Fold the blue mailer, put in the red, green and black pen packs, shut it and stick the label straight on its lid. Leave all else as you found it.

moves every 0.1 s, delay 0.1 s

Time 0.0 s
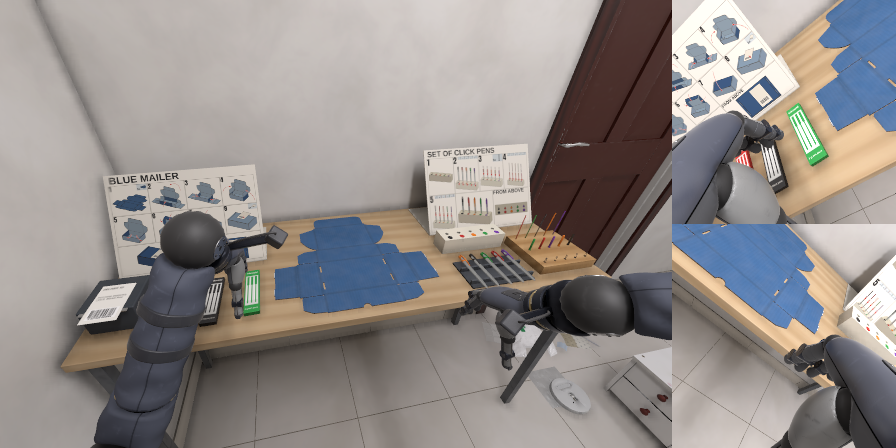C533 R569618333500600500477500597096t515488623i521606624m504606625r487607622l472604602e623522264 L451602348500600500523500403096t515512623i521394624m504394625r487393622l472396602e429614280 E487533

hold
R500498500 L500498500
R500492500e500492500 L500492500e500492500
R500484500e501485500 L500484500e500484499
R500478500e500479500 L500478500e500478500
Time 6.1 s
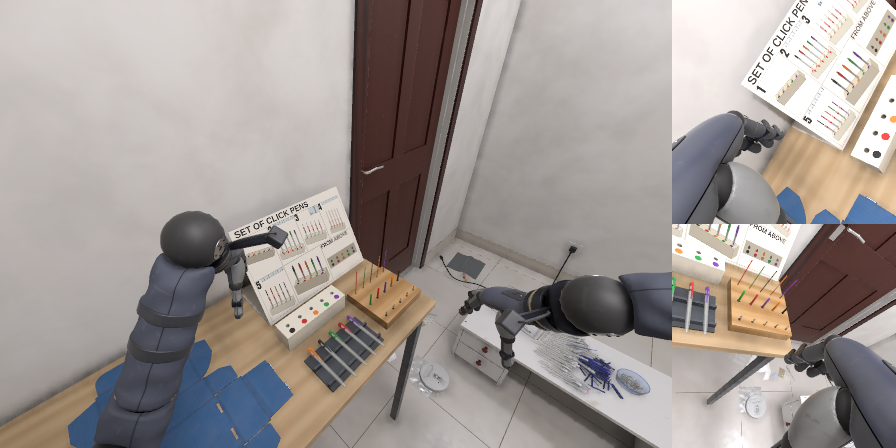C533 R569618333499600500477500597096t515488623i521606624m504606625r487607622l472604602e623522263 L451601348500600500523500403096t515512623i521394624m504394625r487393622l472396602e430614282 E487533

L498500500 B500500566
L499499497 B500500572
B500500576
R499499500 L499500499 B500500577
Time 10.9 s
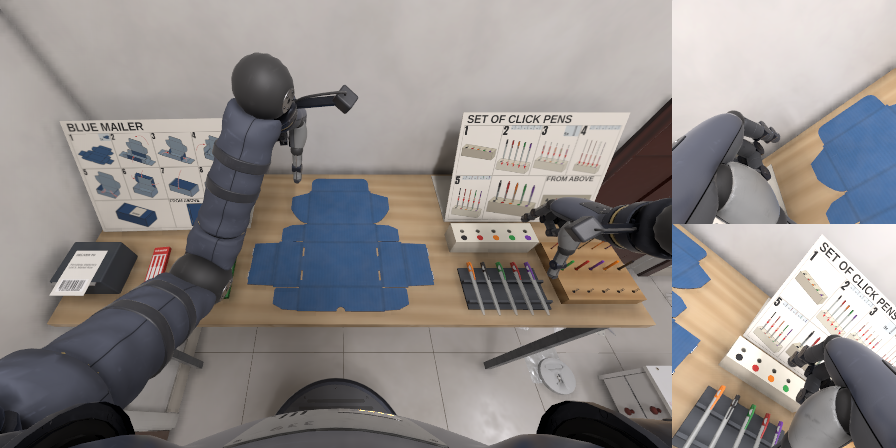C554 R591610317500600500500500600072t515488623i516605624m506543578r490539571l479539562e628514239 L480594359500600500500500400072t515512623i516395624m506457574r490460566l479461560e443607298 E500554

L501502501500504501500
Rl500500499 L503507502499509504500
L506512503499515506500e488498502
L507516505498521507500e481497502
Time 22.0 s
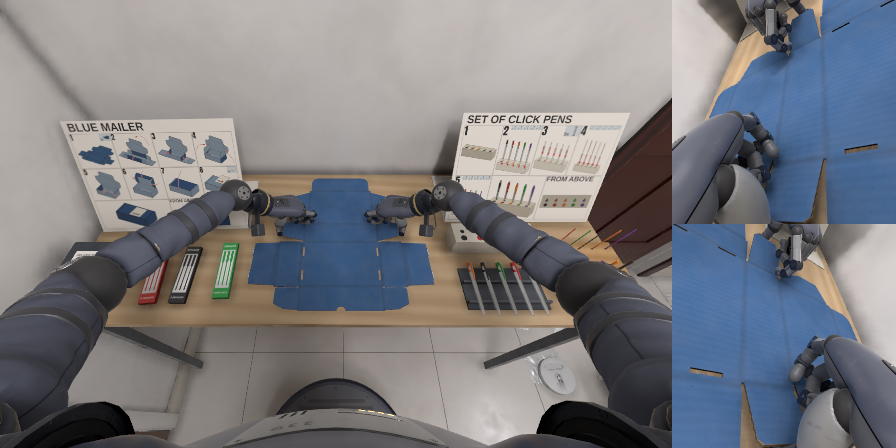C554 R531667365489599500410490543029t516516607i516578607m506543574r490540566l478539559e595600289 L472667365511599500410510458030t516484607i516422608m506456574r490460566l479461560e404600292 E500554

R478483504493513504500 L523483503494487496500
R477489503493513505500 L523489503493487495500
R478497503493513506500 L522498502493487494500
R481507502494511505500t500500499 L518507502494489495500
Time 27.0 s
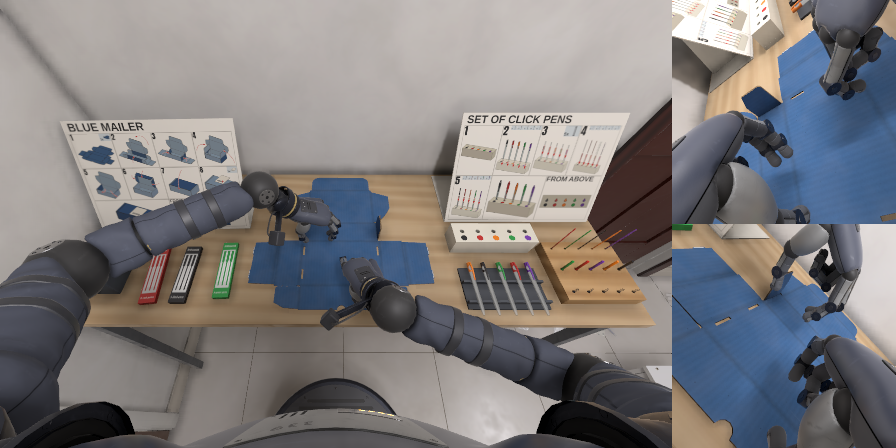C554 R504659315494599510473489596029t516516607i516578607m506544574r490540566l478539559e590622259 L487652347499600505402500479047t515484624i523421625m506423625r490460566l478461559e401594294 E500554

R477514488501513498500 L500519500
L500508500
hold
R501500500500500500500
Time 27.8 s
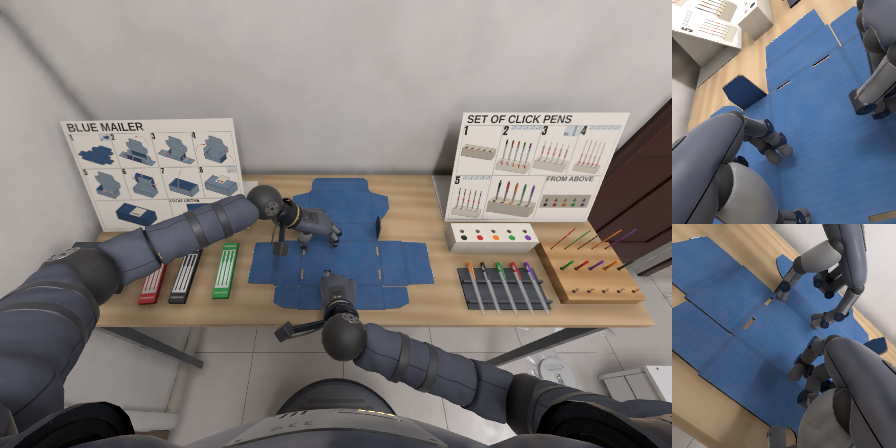C554 R494665310499599512492488599029t516516607i516578607m506544574r490540566l478539559e574630254 L487660347499600505402500480052t515487624i523420625m506420625r490460566l479461559e403597294 E500554

R501509502 L501517501
R502509502 L501514501e503503500
R501506501 L499515499e503503500
L498520499t500499500
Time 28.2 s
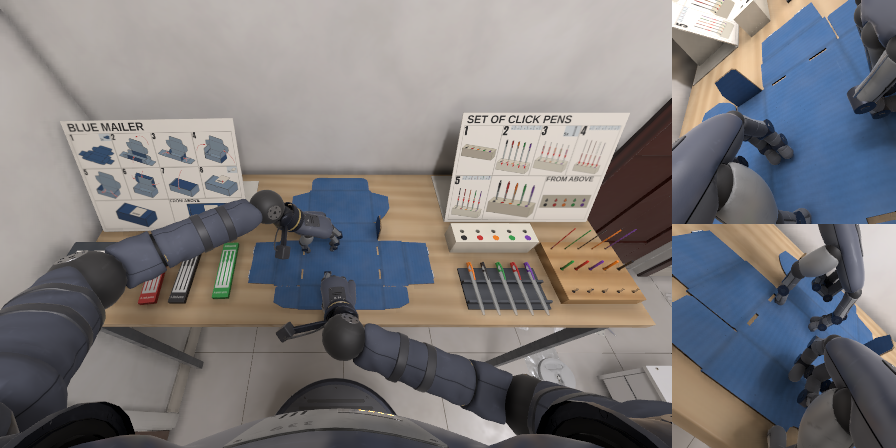C554 R495668311499599512492488599029t516516607i516578607m506544574r490540566l478539559e574630255 L488664348499600505402501480052t515487624i524422625m506420625r490460566l479461559e404599294 E500554

R500502502 L497522499i500496500
Li500494501
Lt500496500
Lt500496501i500493502
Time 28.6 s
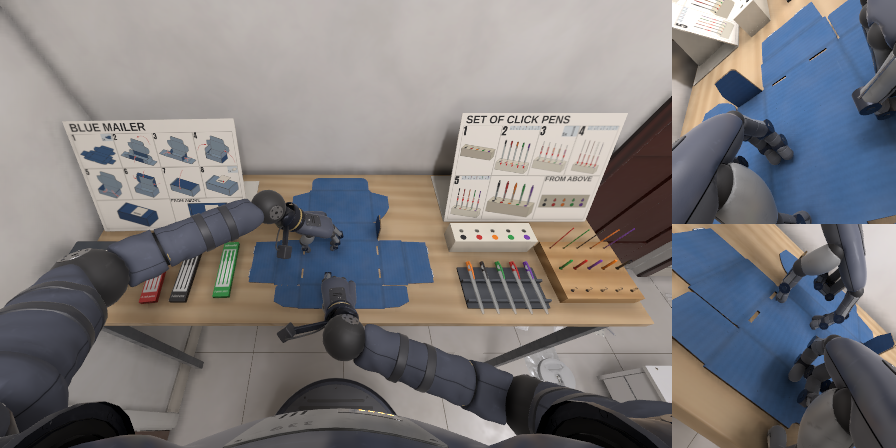C554 R495669312499599513492487599029t516516607i516578607m506544574r490540566l478539559e574630256 L488665349499600506402500480053t515489624i523424624m506420625r490460566l479461559e405599296 E500554

Lt500495501i501492502
R500501506 L496522496i501491502
R500501510 L496522493i501490501
R500501512t501499500 L497522490t501495500i501490501
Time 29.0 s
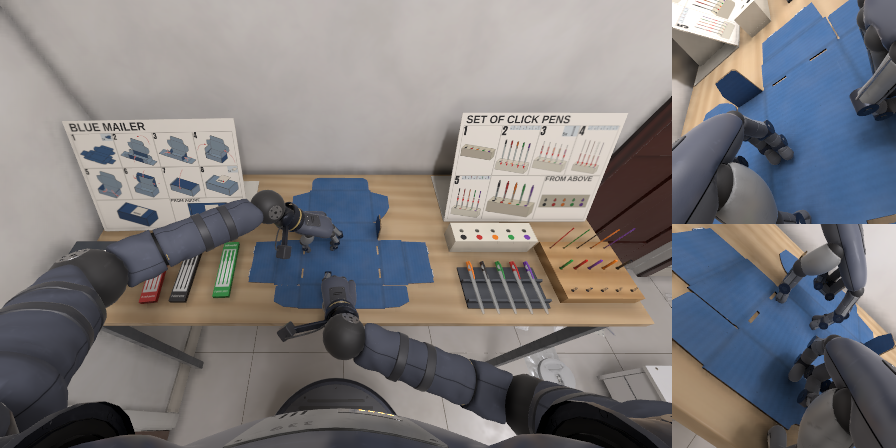C554 R495669312499599512492487599029t516516607i516578607m506544574r490540566l478539559e574630256 L488664349500600506402501479052t514488624i523423625m506420625r490460566l479461559e405599295 E500554

R500501511 L497522489i502489501
R501501511 L498522487t503496501
R501501513 L499522486i503490501
R500499512501500500500t501503499 Lt506498501
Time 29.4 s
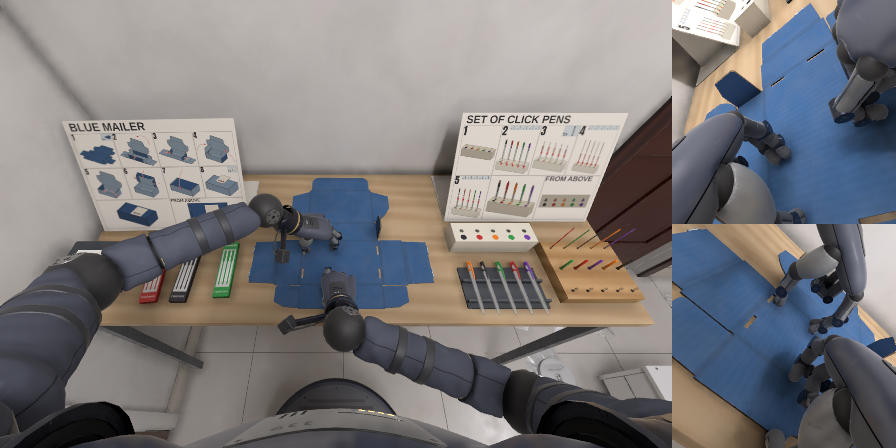C554 R495669315499599512492488599033t516513608i516578607m506544574r490540566l478539559e574630257 L487664347500600508402502479051t509485624i521419626m506420625r490460566l479461559e403599294 E500554

R500496511502500500500t500505498 L499522490t510499501
R501494510503500500500t500507498 Lt512499501i504493500
R501492511t500508497 Lt514500501
R500491512t499509496 Lt515500501i505494500
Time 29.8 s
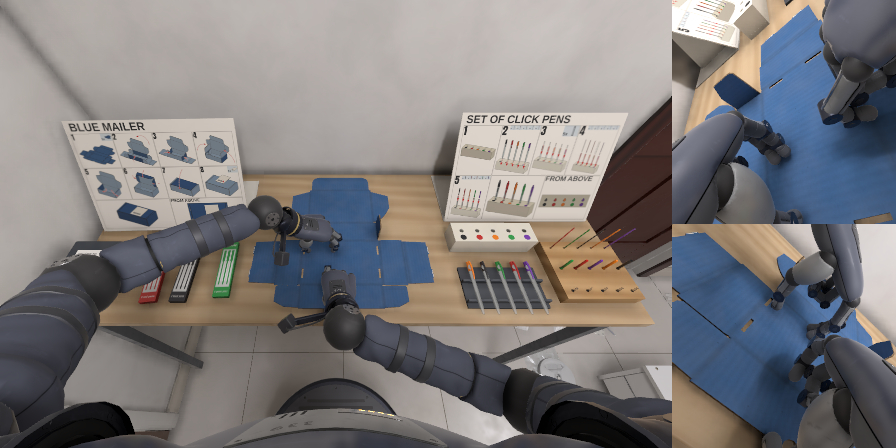C554 R495667315499599513491487599035t517511609i516578607m506544574r490540566l478539559e574629258 L487664346500600508402502479051t507484624i521418626m506420625r490460566l479461559e403599293 E500554

R500491512t498510495e499498509 Lt517501500
R500491513t498511494 Lt518501500i505496500
R500491515t498512493 Lt519501500i506497500
R500490517 Lt518500500
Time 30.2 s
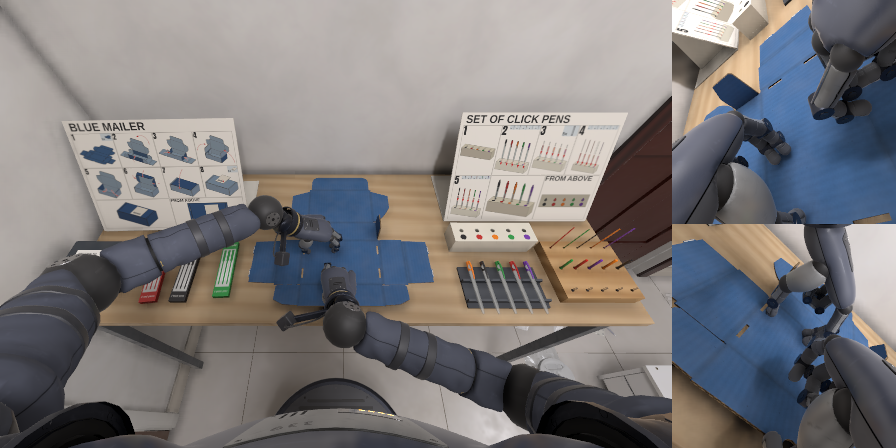C554 R495664316499599513491487599034t517512609i516578607m506544574r490540566l478539559e574629259 L487664347500600508402502479053t511485624i523416625m506420625r490460566l479461559e403599294 E500554

R500489518t498512492 Li505499501
R500492510t500498500 Lt517500501i503500501
R500488509t501493503 Li501501501
R500493496498500500500 L498522495
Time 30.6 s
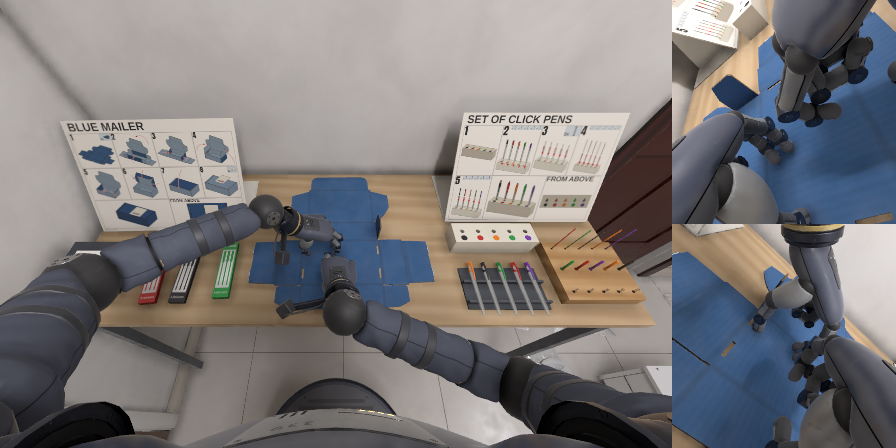C554 R495660320499599514491486599023t515523604i516578607m506544574r490540566l478539559e573628261 L488664346500600507402502480054t516487624i527416625m506420625r490460566l479461559e403599293 E500554

R500504478496500500500 L498522502t512500501i499500500
R500518472495500500500t500498501 L496520504t502495500i497501500m500502500r500500499
R501529479496500500500e504502486 L496517504t498489500i495503500m500504500r500500497l500500498
R500525490497500499500 L496516504t497486499i496505500m500505499
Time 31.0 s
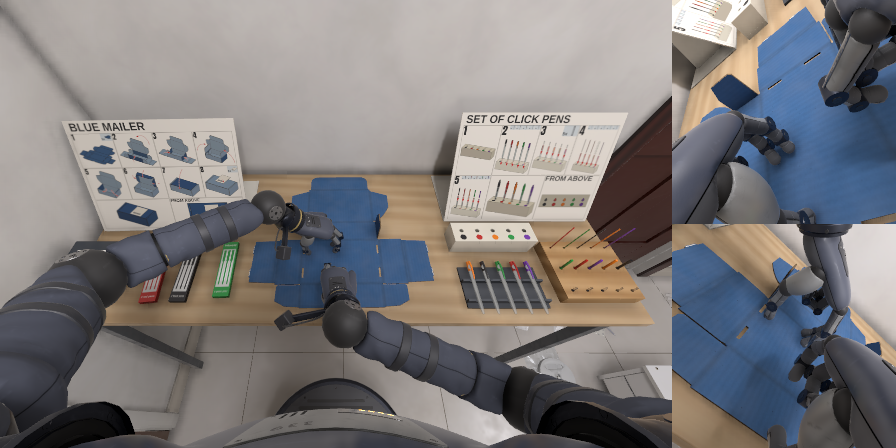C554 R495663312499600509491491599029t516517607i516578607m506544574r490540566l478539559e573629259 L488664348499600505402500481055t519488625i527417625m506420625r490460566l479461559e405599295 E500554

R500513499 L496515504t497487499r500500497l501500497
Lt497489499m500501500r500500497
Lt496492499i498504500m500499500r500500497l501499497
Lt496494499i498503500m500498500r500500497
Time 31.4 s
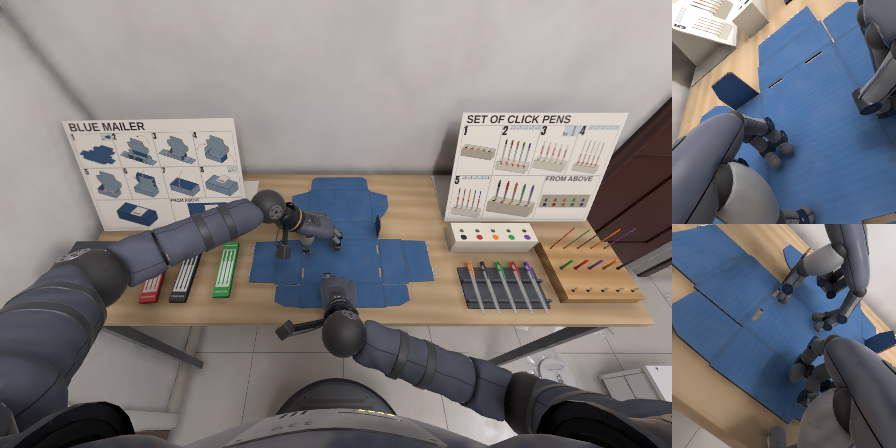C554 R495668310500600508491492599029t516516607i516578607m506544574r490540566l478539559e574630256 L488664348499600505402500480051t519487624i526418625m506424624r490460562l479461556e405599295 E500554

Lt496496499i498502500m500498500r500499498l500499498
Lt496497500m500498501r500498499l500499500
R500502504 Lm500498501r500499501l500500501
R500502505 Lt497497501i498500501r500500502l500500502
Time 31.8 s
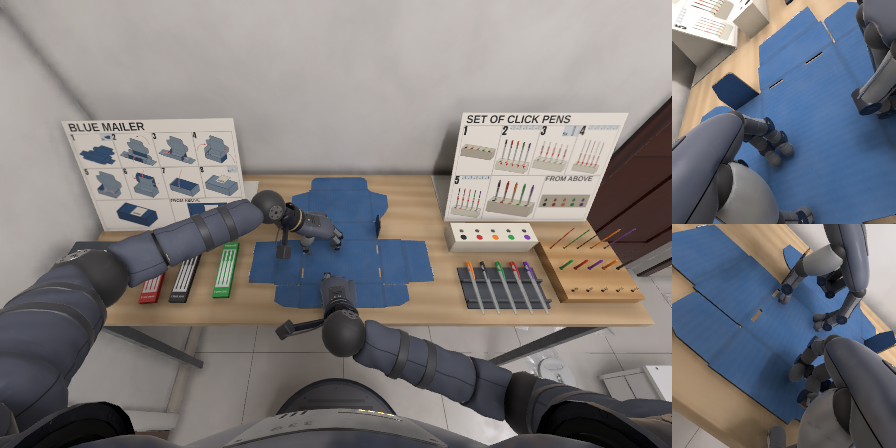C554 R495668310500600508491492599029t516516607i516578607m506544574r490540566l478539559e574630256 L488665348500600505402501480052t518487624i525419625m506422625r490459560l479460554e405599295 E500554

Lt497498500r500500503l500501502
Ll500501502
R500502502499500500500 Lm500499500r500500502
Lt497498500l500500502
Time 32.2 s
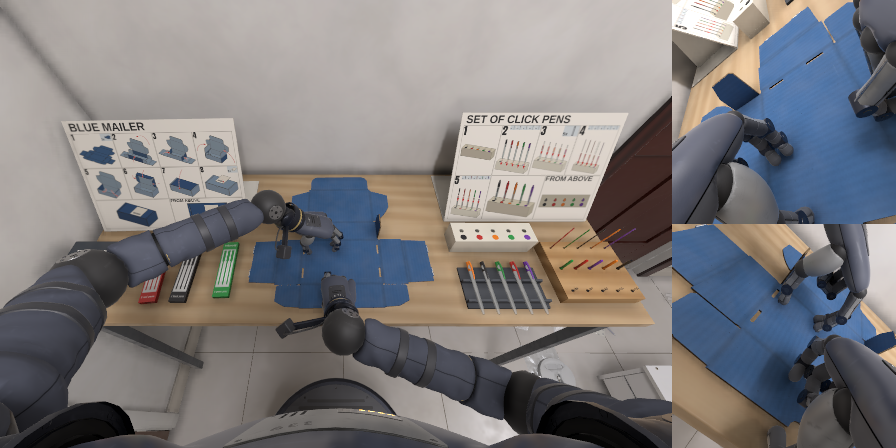C554 R495668311500600508491492599029t516516607i516578607m506544574r490540566l478539559e574630257 L488664348500600505402501480053t518487624i525419625m506421625r490459563l479461557e405599295 E500554

R501503505501500500500 L495510503500499501500
R501506509504499501500 L495503504r500500501
R501506508504499501500 L496504504i499500500
L498510503501499501500t498501501i499502500r500500502l500500501
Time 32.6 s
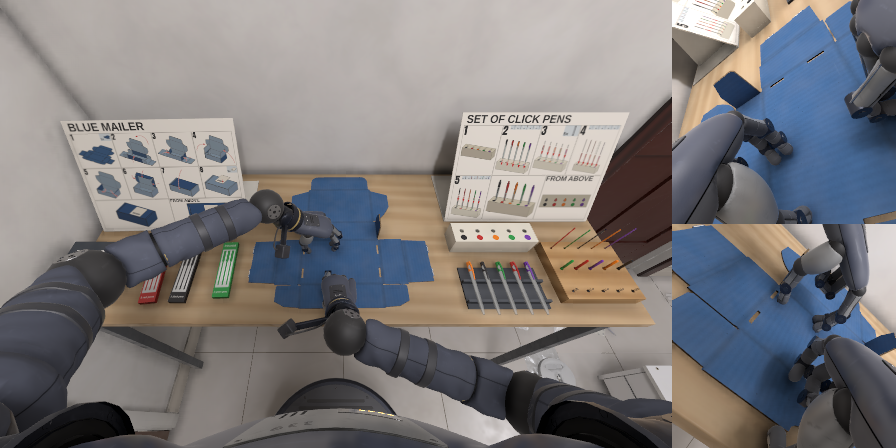C554 R495669312499599511491489599029t516516607i516578607m506544574r490540566l478539559e574629256 L487664348500600504402501479052t516486624i524418626m506420625r490459564l478460558e404599294 E500554

R500502500501500500500 L498515500t499501500
L497520499
R500502502 L497522500i499501500
Rt500499500 Lt499499501
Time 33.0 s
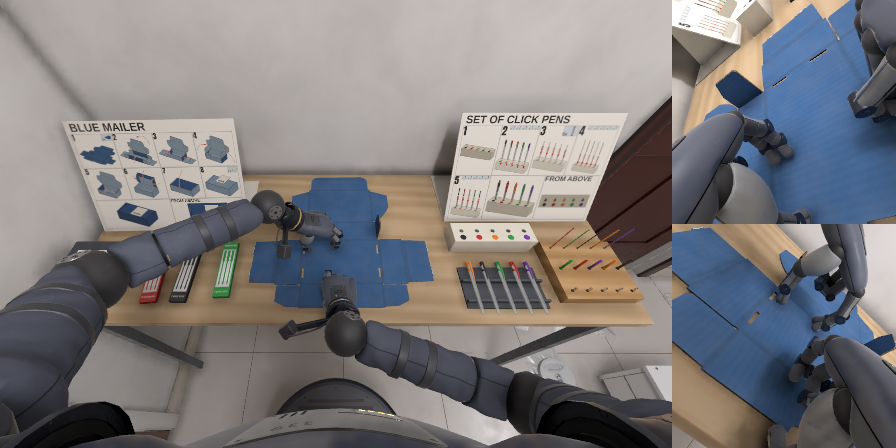C554 R495669313499599512490488599029t516517607i516578607m506544574r490540566l478539559e575629257 L488665349500600506402501479053t516488624i524421625m506420625r490459566l478461559e405599295 E500554

L495522500
Lt499497501
Lt499496501i500498501
R499502506t500498500 L494522497
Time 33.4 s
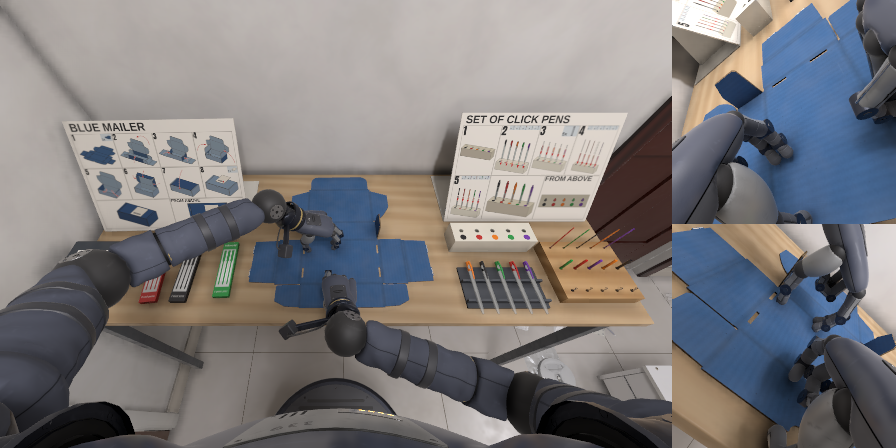C554 R495669313499599512490488599029t516517607i516578607m506544574r490540566l478539559e575629257 L488665350499600506402501479054t515489624i524421625m506420625r490459566l478461559e405599296 E500554

R499502510 L494522493t498495501
R500502513 L495522490i500498500
R500502513 L496522488
R500502514 L496522488t502497500
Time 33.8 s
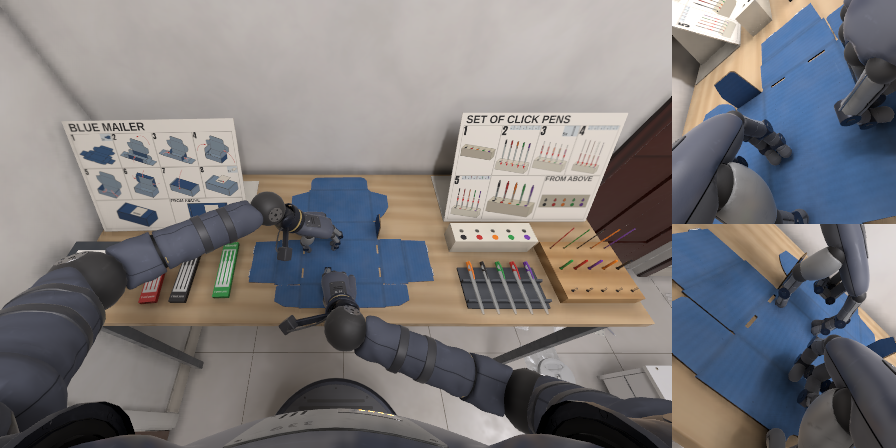C554 R495669315498599512490488599032t516513608i516578607m506544574r490540566l478539559e574629258 L488664348499600507402501478052t511486625i522419625m506420625r490459566l478461559e404599294 E500554

R500503516t500503499 L496522488
R501503516t500505498 Lt508499501i502500501
R501504514t501507498 Lt511500501
Rt501509497 Lt514500501i503502501
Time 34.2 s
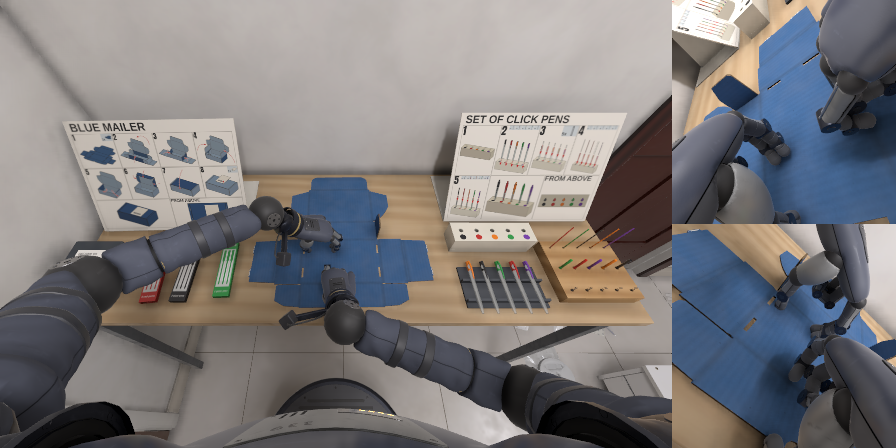C554 R495669317498599510490489599036t516510608i516578607m506544574r490540566l478539559e574629259 L488665347500600508402502478051t505484624i521418625m506420625r490459566l478461559e403600294 E500554

Rt500510497 Lt516501501
Rt500511496 L496522493t518501501
R501501514503501500500t500511496 Lt519501501i504502501
R501498515504501500500t500512495 L497522494t519501501
R500495516t500512495 L497522494t520501501i504503501
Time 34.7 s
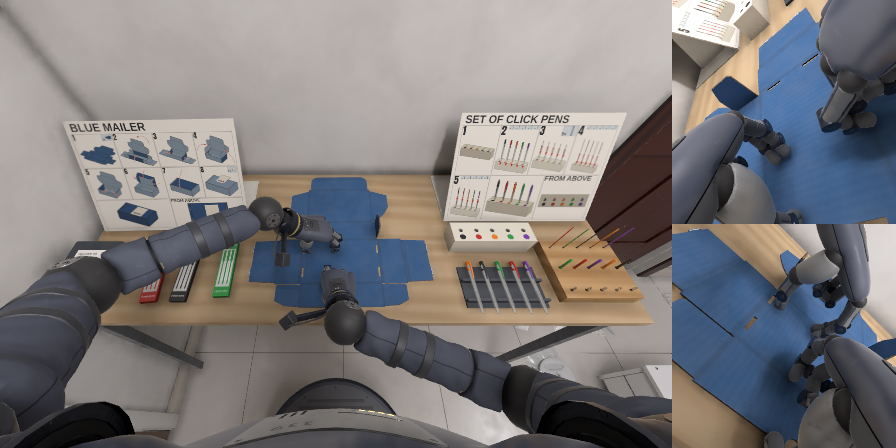C554 R495669316499599511490489599034t516512609i516578607m506544574r490540566l478539559e574629259 L487665347500600509402502478051t509485624i522418625m506420625r490459566l478461559e402600293 E500554

R500494516t499512494 Lt519501501
R500491515t499511493 Lt519501500i503503500
R500490516 Lt518501500
R499494509t499500498e499498508
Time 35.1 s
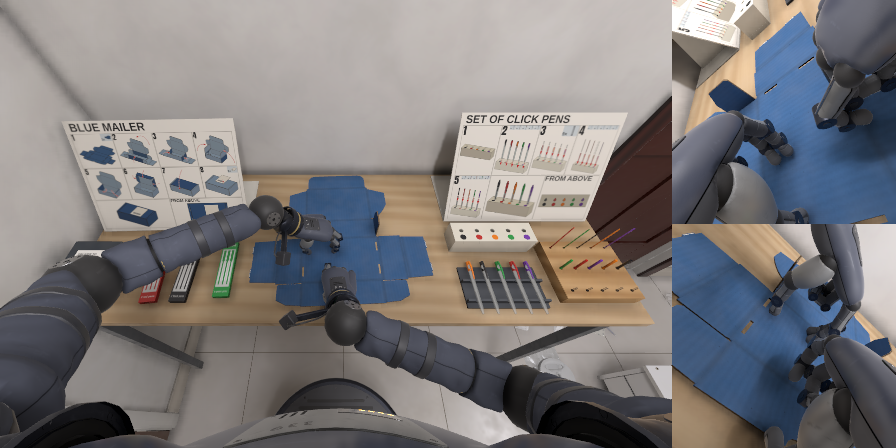C554 R495666319498599514490486599025t517520606i516578607m506544574r490540566l478539559e574629259 L488664347500600508402502478052t514486624i525419626m506420625r490459566l478461559e403600293 E500554

R499494505t500493503
R500493504t500492504 Lt516500500i500503500
R500492505
R500491507 Li499503500
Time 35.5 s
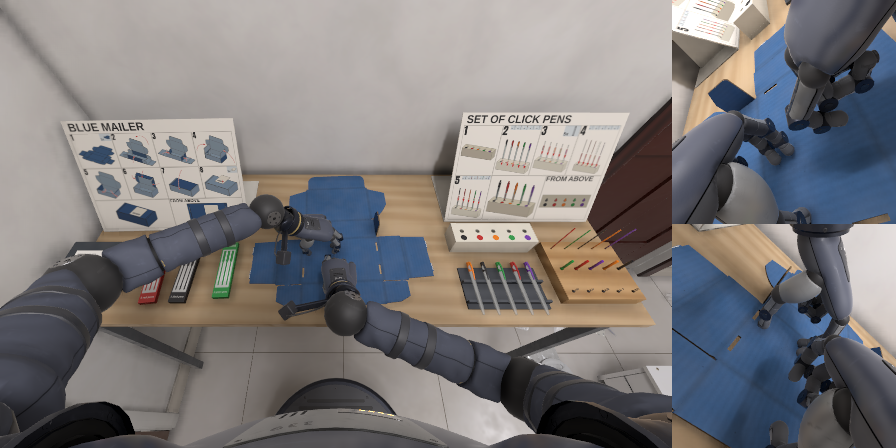C554 R495663320498599514490486599027t516519606i516578607m506544574r490540566l478539559e574628261 L488664346500600507402502479052t516487624i526419625m506420625r490459566l478461559e403600293 E500554

R499489510t500499500
R499494497499500500500 L496522496t514500501
R500503477497500499500 L495522504
R501517471495500499500e504504484 L495520507i499503501
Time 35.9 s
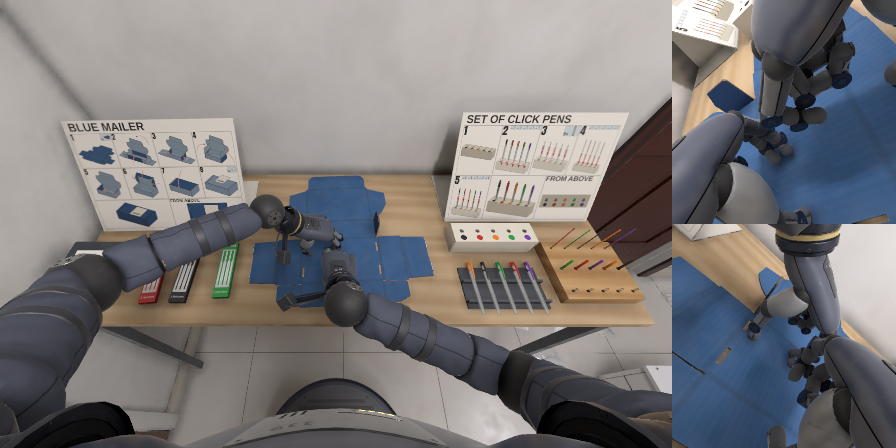C554 R495659322498599514491486599029t516516607i516578607m506544574r490540566l478539559e573628263 L488664346500600507402501479053t518487624i525420625m506420625r490459566l478461559e404600293 E500554

R500528479495500500500e504503487 L495517505t508499500
R500526490496500500500e502501492 L495516503t506499500i498501501
Lt505498500i497500500
R500503501 Lt503498500
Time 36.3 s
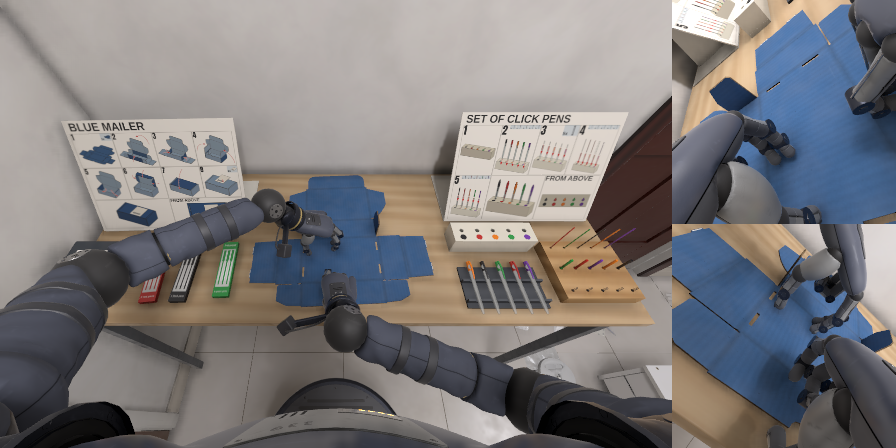C554 R495667312499600508491492599029t516516607i516578607m506544574r490540566l478539559e574629257 L488664349500600505402501480053t525489625i526422626m506420625r490459566l478461559e405599295 E500554

Lt500498500i497500500
Lt498498500i498499500
Lt496498500i498499500
R499501499501500500500 L496515498t495497500
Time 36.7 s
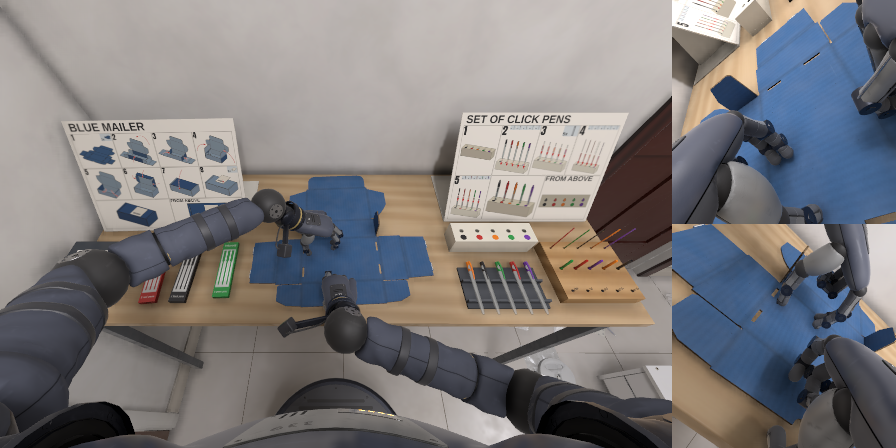C554 R495668311499600507490493599029t516516607i516578607m506544574r490540566l478539559e575629257 L488664349499600505402500479053t526488625i523422625m506420625r490459566l478461559e405599295 E500554

R500500487505500500500 L497514492t494497501i499498500
R501499475509501501500 L499513486500501501500t492497500e494502494
R502499470512501501500 L500513480t490497500
R502503473513501501500 L501512478499502500500t493498500
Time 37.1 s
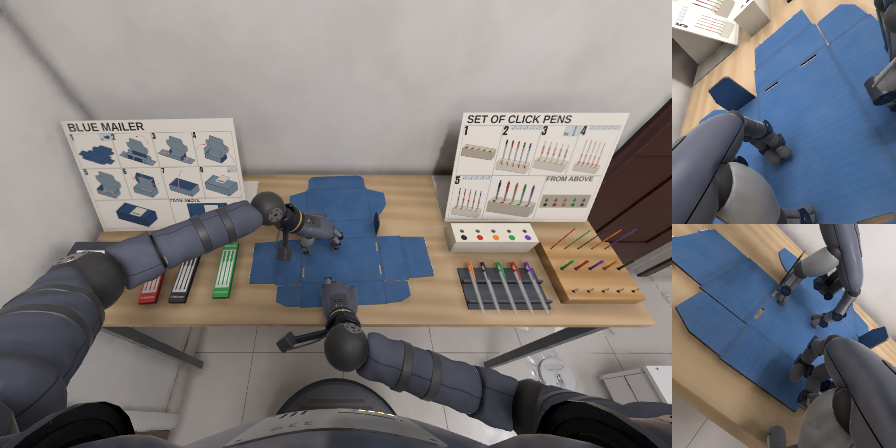C554 R495667305499599514491486599029t516516607i516578607m506544574r490540566l478539559e576630251 L488664346499600506402500479052t519487625i521420625m506420625r490459566l478461559e404599293 E500554

R501510483515500501500 L501511477499502500500t497498500
R500515493515500501500 L501509477499502501500t502499501
R500511498509500501500 L502508477498502501500t505500501i502500501
L502508480498502501500t507500501i503500501
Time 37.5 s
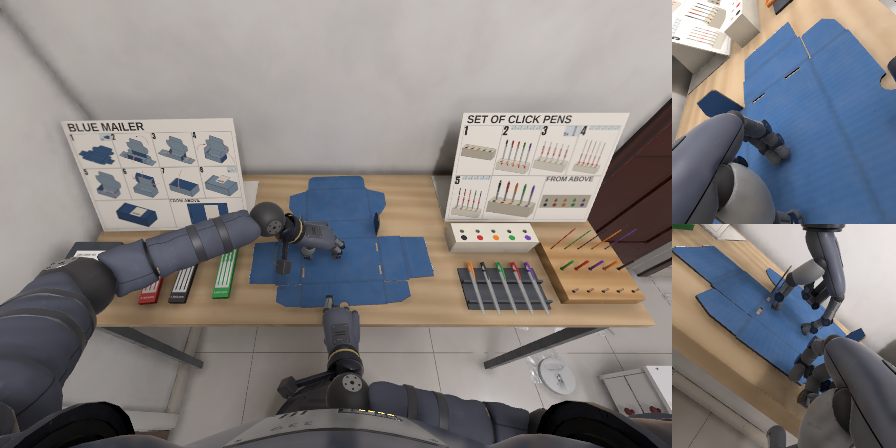C554 R496670298497594535492465593029t516516607i516578607m506544574r490540566l478539559e579630242 L489664339500600507402501481050t508485624i520419625m506420625r490459566l478461559e401600291 E500554

L500508487t508500501
R500500501500500500500 L499508493499501501500t509500500i503500500
Lt509501500i504500500
Lt509501500i504501500
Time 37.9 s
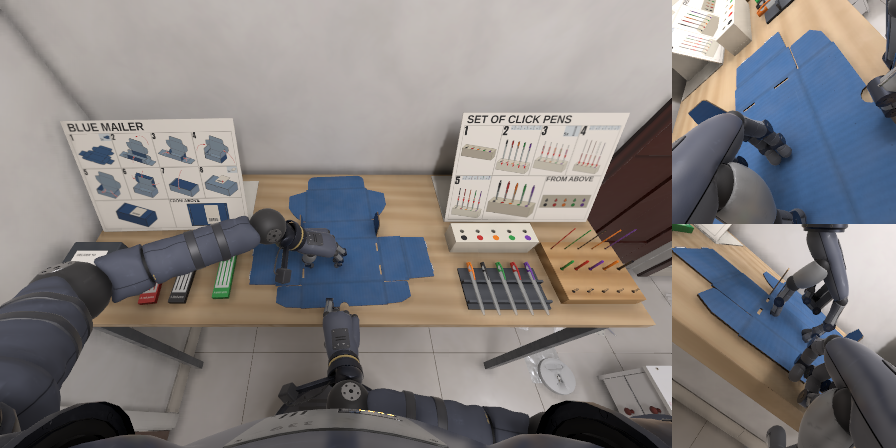C554 R496671298497593537492463592029t516516607i516578607m506544574r490540566l478539559e579630242 L490664335500600506402501482051t511485625i522419626m506420625r490459566l478461559e400600289 E500554

hold
L498508495t507500500
R500500499
R500500498
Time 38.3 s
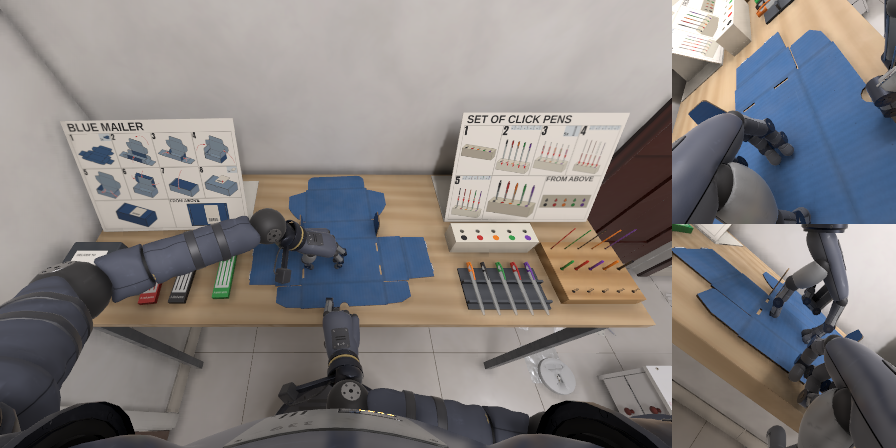C554 R496671298497593537492463592029t516516607i516578607m506544574r490540566l478539559e579630242 L490664335500600506402501483052t516486624i525419625m506420625r490459566l478461559e400600289 E500554

R500500498 Li500501500
Lt504501500
hold
hold
L493494502499501501500t500493500i499508500m500508500
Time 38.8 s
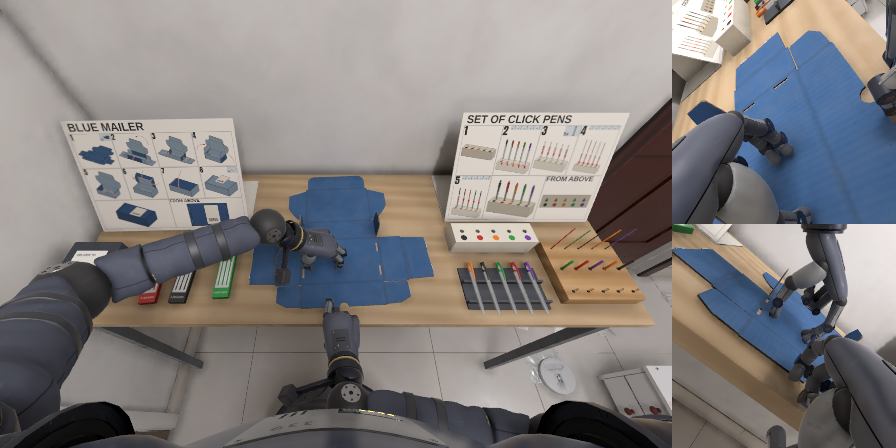C554 R495671297497593537492463592029t516516607i516578607m506544574r490540566l478539559e579630241 L490664335500600506401501483052t517487624i525419625m506420625r490459566l478461559e400600289 E500554

L487482508t499488500i499512500m500512500
L480478521500502500500t497489500i499512500m500512500
L474486527500503500500t498490500i500505500m500505500
L473491531500503500500t499498500i500505500m500505500
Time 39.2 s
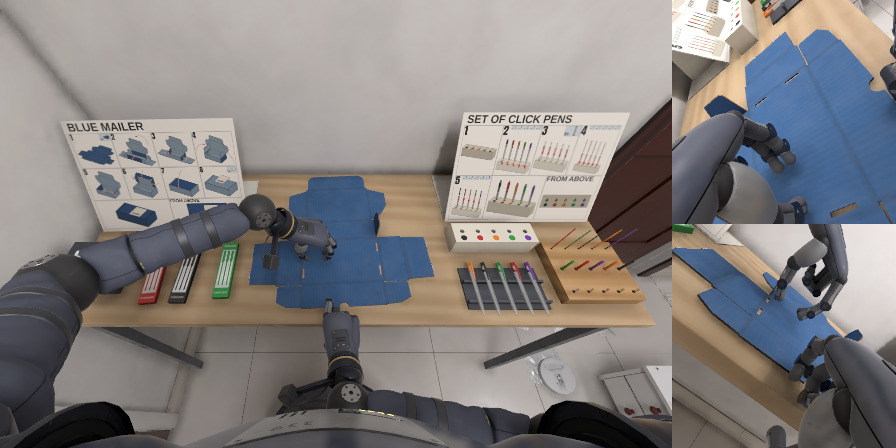C554 R496671297497593537492463592029t516516607i516578607m506544574r490540566l478539559e579630241 L483658340499600505401500485030t516476624i524431625m506432625r490459566l478461559e397596290 E500554

L476493531500503500500t500498500m500503500
L484496529t500502500i500501500m500501500
L492498526t500494499i499502499m500503499l501500500
L497499524t500498500i500501500m500501500
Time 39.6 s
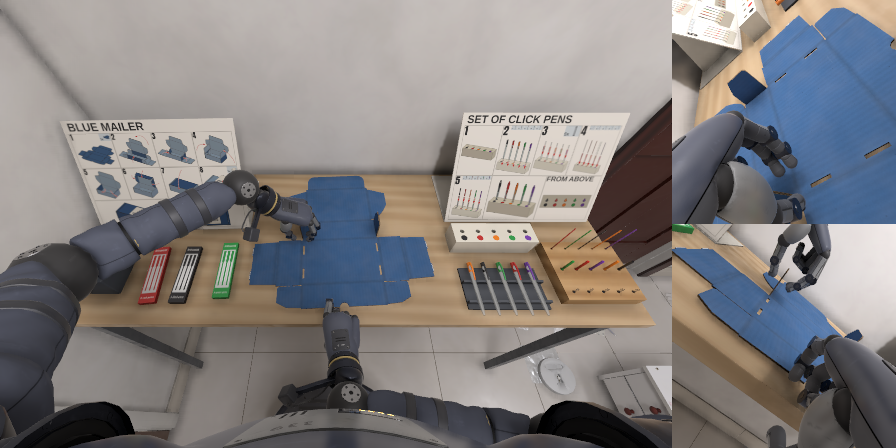C554 R496671297497593537492463592029t516516607i516578607m506544574r490540566l478539559e579630241 L475656352500600505401500489025t515474624i524434625m506435625r490459566l478461559e397593293 E500554

L499500525t500496499i500503499m500503499
L499500525t501490498i500506499m500505498r500500497l500500498
L499500523t500499500i499500500m500501500r499500500l500501500
L500500514t500495499i500501500m500502499r500500499l500500499
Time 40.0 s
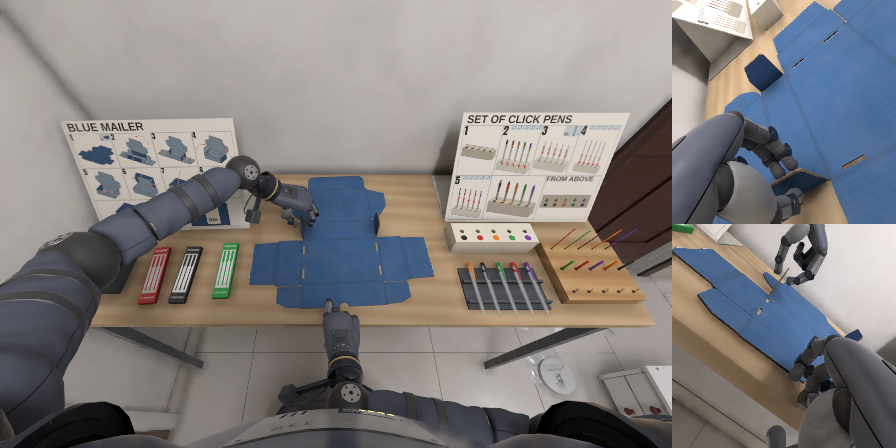C554 R496671297497593537492463592029t516516607i516578607m506544574r490540566l478539559e579630241 L474656363500600505401500488013t516466623i523439624m506439624r490459564l479460558e404593298 E500554

L500500505t499506502i500497501m500496502r500500502l500500502
Li501498501l500500501
L499500500t500501501i500502500m500502501
Lt500496500i500504500m500505500
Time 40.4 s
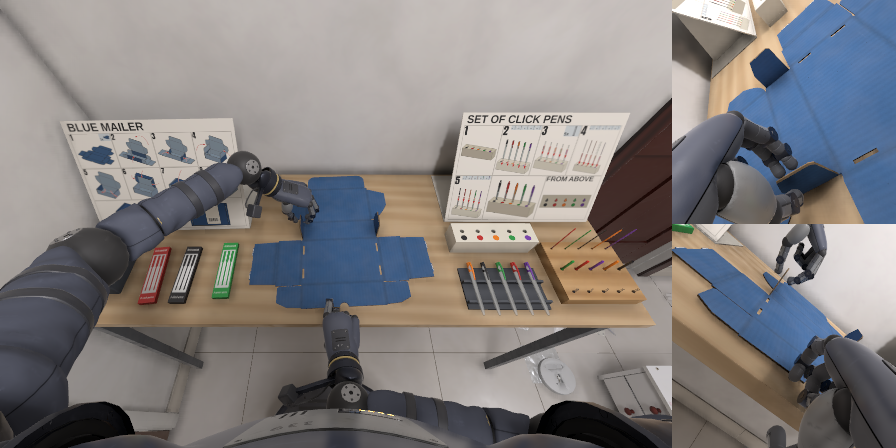C554 R496671297497593537492463592029t516516607i516578607m506544574r490540566l478539559e579630241 L474656365500600505401500489019t515470624i524436625m506436626r490460566l479461559e407593299 E500554

Lt500495500i500505500m500506500
Lt500496500i500504500m500505500
Lt500496500i500504500m500505500
Lt500496500i500505500m500506500
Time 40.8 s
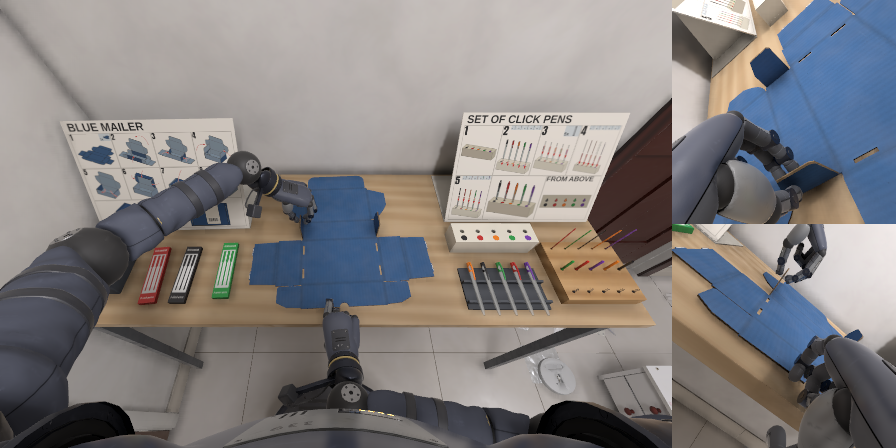C554 R495671297497593537492463592029t516516607i516578607m506544574r490540566l478539559e579630241 L474656365500600505401500488008t515465624i524442625m506443626r490460566l479461560e406593299 E500554

Lt500496500i500504500m500505500
Lt500496500i500505500m500504500
Lt500499500i500502500m500502499
Lt501491497i499503499m499505497r500500499l500500499
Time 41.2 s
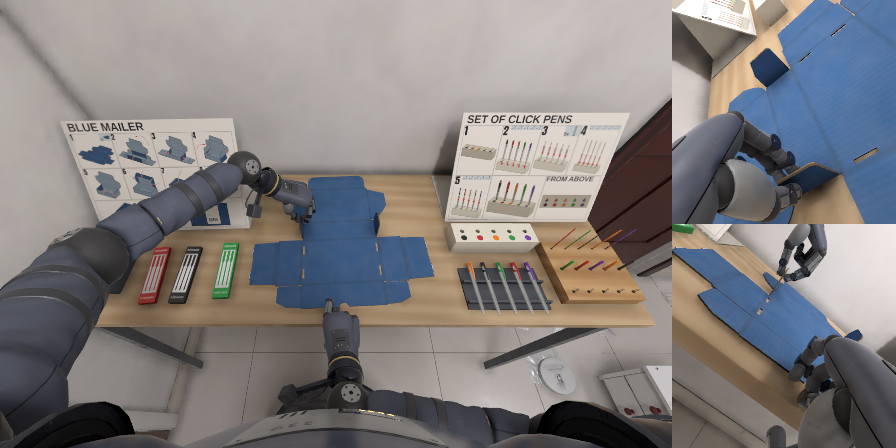C554 R496671297497593537492463592029t516516607i516578607m506544574r490540566l478539559e579630241 L474656365500600505401500488001t515463625i524447625m507447626r490460566l479461560e406593299 E500554

Lt502482493i498506497m499509495r500500497l501500497
Lt502477490i498509496m499512494
Lr500500497
Li498509496m498513493r500500497l501500497
hold
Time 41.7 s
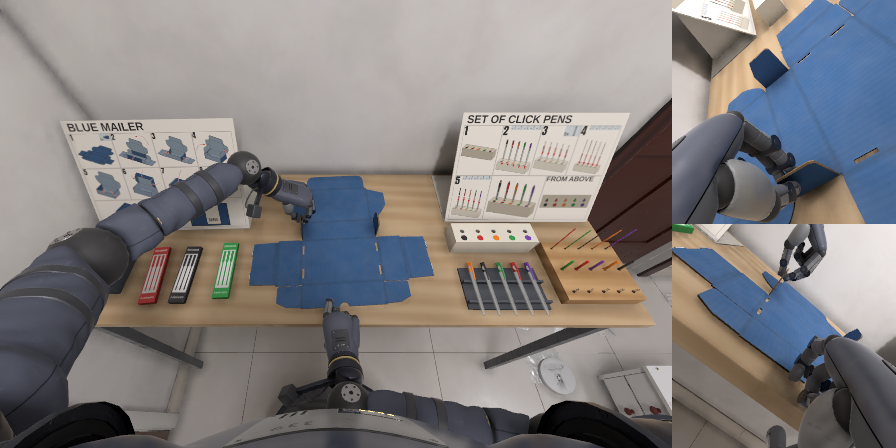C554 R496671297497593537492463592029t516516607i516578607m506544574r490540566l478539559e579630241 L474656365500600505401500489000t515460624i524448625m508447626r490460563l479461557e406593299 E500554

Lr500500497
Lr500500497l500500498
L501500499
L503500492500501500500e495497499
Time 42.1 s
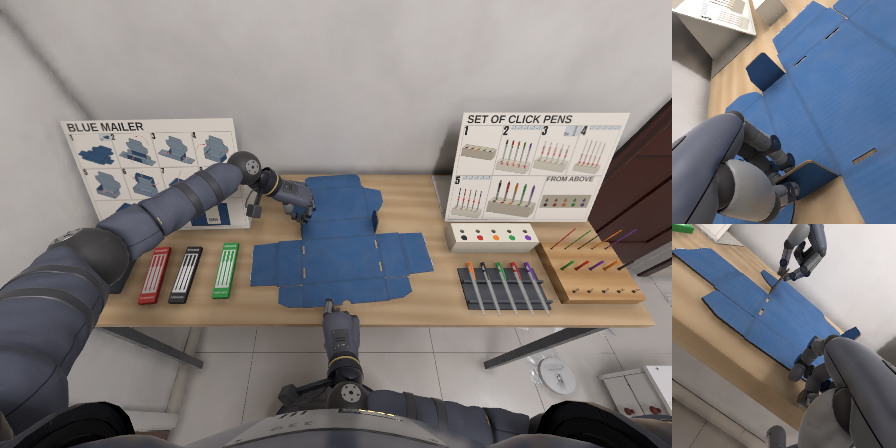C554 R496671297497593537492463592029t516516607i516578607m506544574r490540566l478539559e579630241 L474656365500600505401500489000t514461624i523448625m502448625r491460560l479461554e407593299 E500554

L505500484500502500500r499499498l500499499
L506500479500503500500
L506500478500503500500
L506500479500503500500i498510496r500499499l500499499
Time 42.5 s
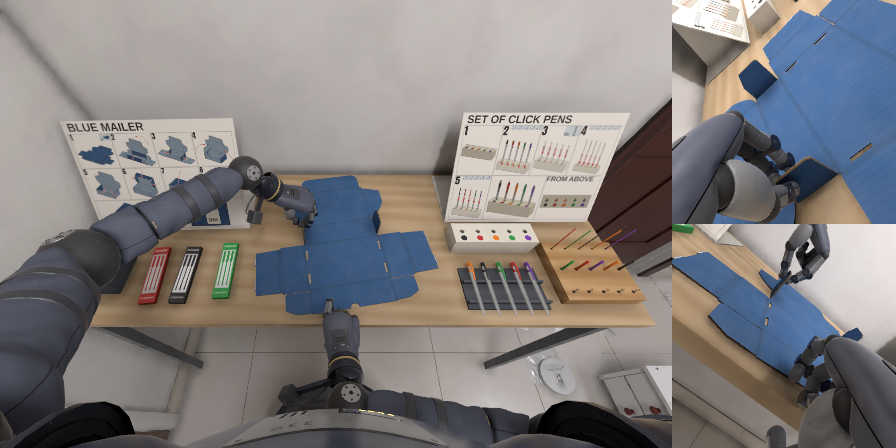C554 R496671297497593537492463592029t516516607i516578607m506544574r490540566l478539559e579630241 L476656360500600505400500491000t514461624i523448625m502449625r490459558l479460552e404592298 E500554

L506500481500503500500
L504500488
Lt501479491i498512495r500499499l500499499
hold
